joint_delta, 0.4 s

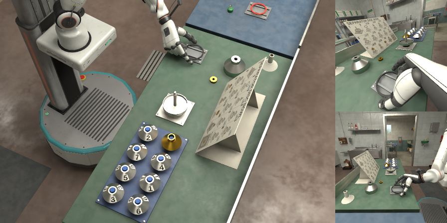R joints -49 30 122 108 -61 41, 581 291 23, 65 29 -70, 41 -91 1, 80, tips 22 -3 177, 22 136 178, 9 62 105, -14 57 94, -30 55 85. Torso joints 521. Base. Camera 1323 -981 1671, -32 45 -83, 83 55 -2

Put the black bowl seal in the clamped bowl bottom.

R500500500500500500480t500514500i500487501m500500500r500500500l500500500 B500500500
